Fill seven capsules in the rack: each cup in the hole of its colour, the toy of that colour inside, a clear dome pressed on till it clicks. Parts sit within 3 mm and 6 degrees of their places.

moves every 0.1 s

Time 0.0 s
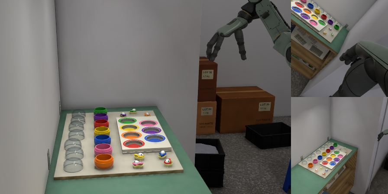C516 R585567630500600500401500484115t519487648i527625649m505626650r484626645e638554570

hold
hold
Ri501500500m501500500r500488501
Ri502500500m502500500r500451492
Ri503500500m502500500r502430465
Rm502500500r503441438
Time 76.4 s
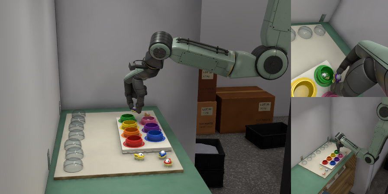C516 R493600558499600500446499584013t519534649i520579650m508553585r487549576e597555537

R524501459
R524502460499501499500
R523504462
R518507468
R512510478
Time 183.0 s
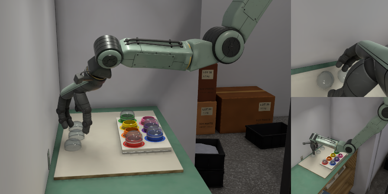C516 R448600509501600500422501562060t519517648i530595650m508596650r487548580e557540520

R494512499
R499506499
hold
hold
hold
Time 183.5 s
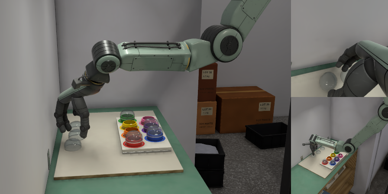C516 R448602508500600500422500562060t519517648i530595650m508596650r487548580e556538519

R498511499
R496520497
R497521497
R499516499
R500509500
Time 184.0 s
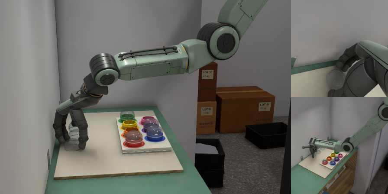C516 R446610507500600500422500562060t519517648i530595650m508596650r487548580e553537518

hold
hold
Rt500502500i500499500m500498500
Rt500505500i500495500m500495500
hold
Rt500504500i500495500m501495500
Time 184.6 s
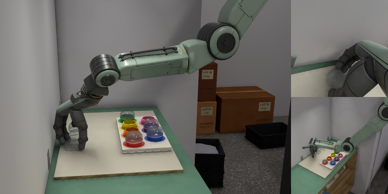C516 R446611507500600500422500562052t520520648i530591650m508592650r487548580e553537518

Rt500503500i500496500m501495500
Rt500503500i500496500m500495500
Rt500503500i500496500m500495500
Rt500499500i500496500m499500500
Rt500502500i500499500m500499499
Rt500508499i500499500m500497499r500500498
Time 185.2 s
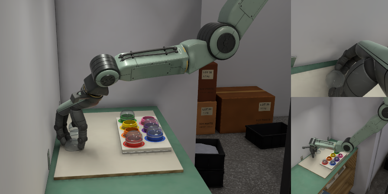C516 R446611507500600500422500562046t519522649i531586650m508586650r487548580e553537518

Rt501513498i500497499m500494498r500500496
Rt501513498i499495499
R500499500t501513498i499494499m500493498r500500496
R502490501r500500497
R506481503i500494499r500500497
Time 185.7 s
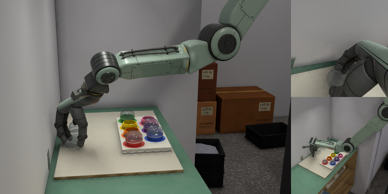C516 R447609507500600500422500562042t520525648i530586650m508586649r487549574e554537519

R516478506r500501497
R526480510r500501497
R537486515
R545493518r500501497
R549498519
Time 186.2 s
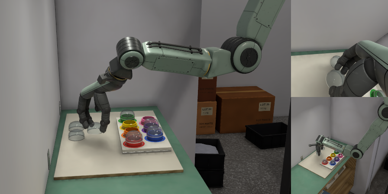C516 R466600515499600500422500562042t520525648i531586650m508585649r487550569e572548525

R549500519
R548502519i499494499r500502498
R546503518
R535504514
R523505509
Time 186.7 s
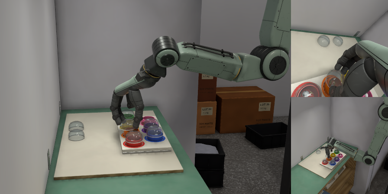C516 R487601524499600500422500562042t520525648i531585650m508585649r487552567e596555533

R511504505
hold
hold
hold
R501501499
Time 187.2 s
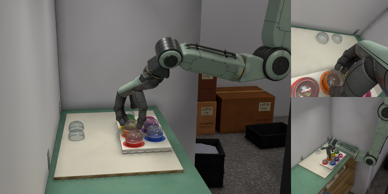C516 R490602525500600500422500562042t520524648i531586650m508585649r487552567e599555534

R501503499
R500506500
R500507500
R500508500
R500508500
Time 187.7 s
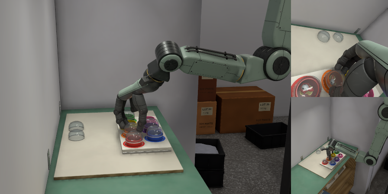C516 R490604525500600500422500562042t520524648i531586650m508585649r487552567e599555534

R501511500
R501513500
R501513500
R501511500
R501506500
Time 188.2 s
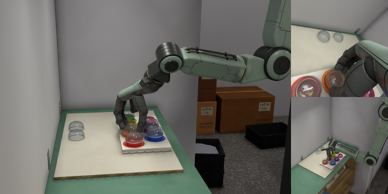C516 R490605525499600500422499562043t519523648i531585650m508585649r487552567e599555534

R501501500
R501501500
hold
hold
R500500500
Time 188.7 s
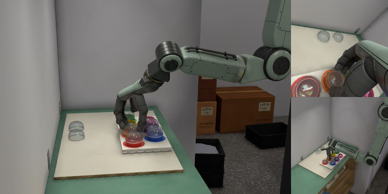C516 R490604525500600500422500562042t520524648i531586650m508585649r487552567e599555534

hold
hold
hold
R500500500
hold
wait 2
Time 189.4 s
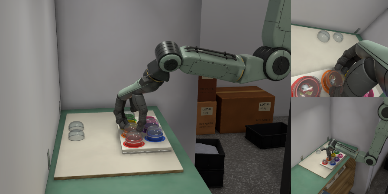C516 R490604525500600500422500562042t520524648i531586650m508585649r487552567e599555534

Rt500509499i500496499m500495499
R501501500t500502500i500499500m500499500
R501502500t500499500i500501500m500501500
hold
Rt500499500i500501500m500501500
Ri500501500m500501500
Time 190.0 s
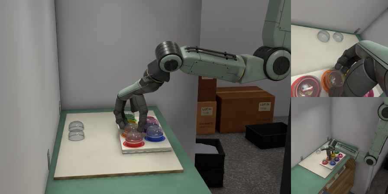C516 R490604525500600500422500562046t519522648i531587650m508587649r487552567e599555534

Rt500497500i500504500m500504500
Rt500493500i499509500m500509500r500498504
Rt500494500m500509500r500498506
Rt500498500i500504500m500505500r500499506
Rm500501500r500499507
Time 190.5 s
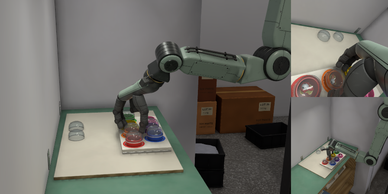C516 R490605525500600500422500562061t519516649i531596650m508596649r487550573e599555534

Rm500499500r500499506
R499497500r500498505
R497489500
R493481501
R482479502500499500500r500500501
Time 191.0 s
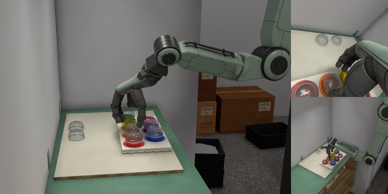C516 R488599525500600500422500562059t519517648i531596650m508595649r487548579e597555533

R469482502500498500500
R457488503500497500500
R450494504500497500500
R448498504500497500500
R449501504500497500500
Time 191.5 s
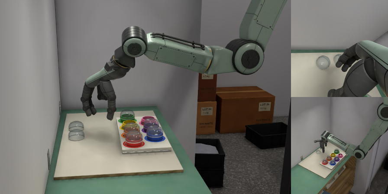C516 R462595527501600500418501558059t519517648i531596650m508595649r487548580e576550530

R453506504500497501500
R459512504500497501500
R473517502
R487517501
R496511500
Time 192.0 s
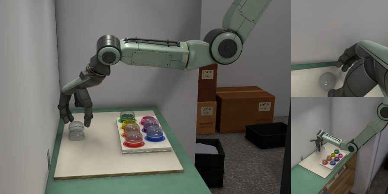C516 R446602528501600500417501555059t519517648i531596650m508595649r487548580e559542529

hold
hold
R499511498500500501500
R496521496
R497521497
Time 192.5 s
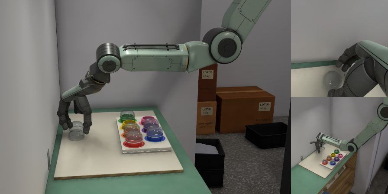C516 R445608527500600500417500555059t519517648i531596650m508595649r487548580e558541529

R499516499
R500509500
hold
hold
R500500500
Rt500502500i500498500m500499500
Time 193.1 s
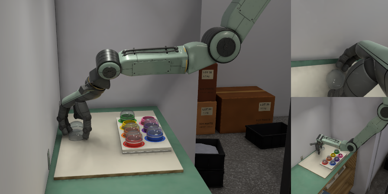C516 R445611527500600500417500555059t519517648i531596650m508595649r487548580e557541528

Rt500505500i500495500m500496500
Rm500496500
Rt500504500i500495500m500496500
Rt500504500i500495500m500496500
Ri500495500m500496500
Rt500504500i500495500m500496500
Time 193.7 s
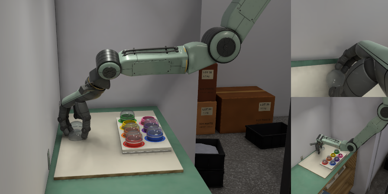C516 R445611527500600500417500555046t519523649i531588650m508589649r487548580e557541528

Rt500499500i500501500m500496500
Rt500501500i500499500m500501500
Rt500505499i499497499m500499499r500500499
Rt501511498i499494499m500497499r500500496
Rt501514498i499493499m500494499
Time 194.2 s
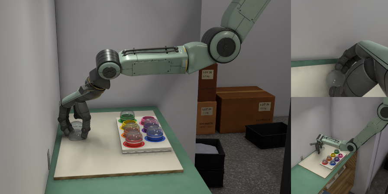C516 R445611527500600500417500555043t519524648i531587650m508587649r487548577e557541528

R501499500r500500496
R502490501i500493499r500500497
R505482502t501512498i499492499m500494499r500500497
R515479505r500500497
R526481509t501513498i499492499r500501497
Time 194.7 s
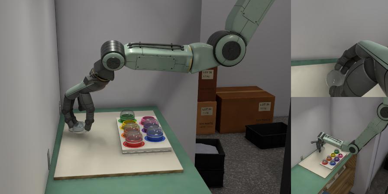C516 R449605528500600500417500555041t520525648i531586650m508586650r487548573e562543529

R535485513
R543492515r500501497
R548498516
R548500517
R547501517r500501498
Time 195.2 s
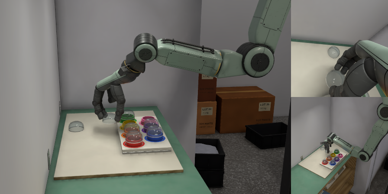C516 R472600537499600500417499555041t519526649i531586650m508586650r487550569e585553534

R544503515
R534505512
R523505508
R511503504
hold
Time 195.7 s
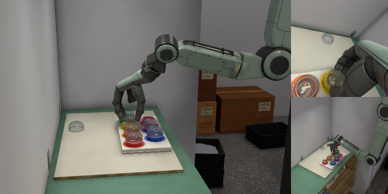C516 R488601542499600499416500555042t519525649i531586650m508586650r487551567e601555536

hold
hold
R500502500
R499504500
R499506500
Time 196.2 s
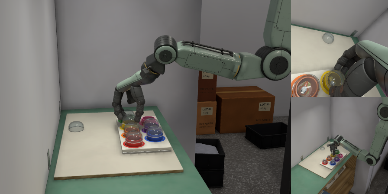C516 R487603542500600500416500555042t519525649i531586650m508586650r487551567e600555536

R500507500
R500508500
R501509500
R501512500
R501514500
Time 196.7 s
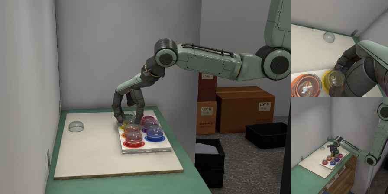C516 R487605542499600500416499555043t519524649i531585650m508585649r487551567e600555536

R501514500
R501512500
R501507500
R501503500
R501502500
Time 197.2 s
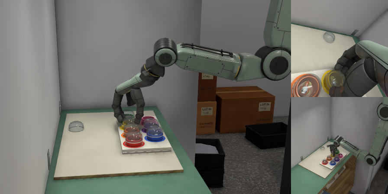C516 R487604542500600499417500555042t519524649i531585650m508585650r487551567e600555536

hold
hold
R500500500t501513498r500501501
hold
hold
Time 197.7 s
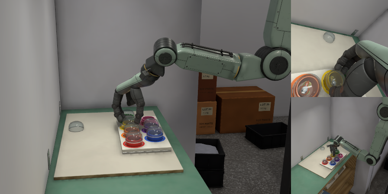C516 R487604542500600500417500555042t519524649i531586650m508586650r487551568e600555536

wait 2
Rt501508499i499495499m500496499
R500502500t500502500i500499500m500499500
R501503500t500499500i500501500m500501500
hold
Rt500499500i500501500m500501500
Ri500501500m500501500
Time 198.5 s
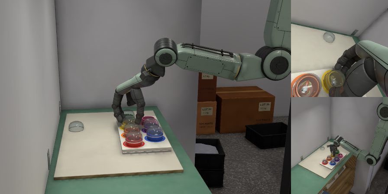C516 R487604542500600500417500555046t519523649i531587650m508587650r487551568e601555536

Rt500496500i500504500m500504500
Rt501493500i500509500m500508500r500498504
Rt501493500i499509500m500508500r500499506
Rt501497500i500504500m500504500r500499506
Rt500501500r500499506
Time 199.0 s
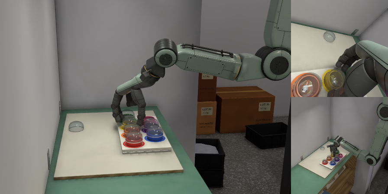C516 R487605542500600500417500555062t519515649i531597651m508596650r487550574e601555536

Rr500498505
Rt500501500r500499504
hold
R499497500
R498489500
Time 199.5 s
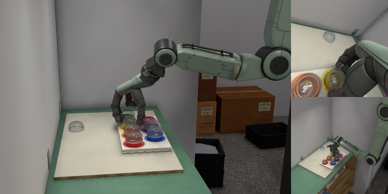C516 R487604542500600500417500555060t520517649i531596651m508596650r487549579e601555536

R495482501
R487478502
R478479503
R467484504
R459491505
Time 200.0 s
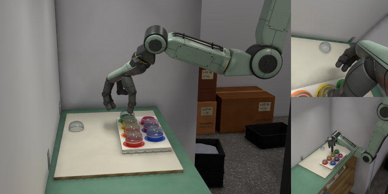C516 R480595543500600500417500555060t520517649i531596651m508596650r487549579e590554536

R454495506
R453498506
R453501506
R455505506
R462510505
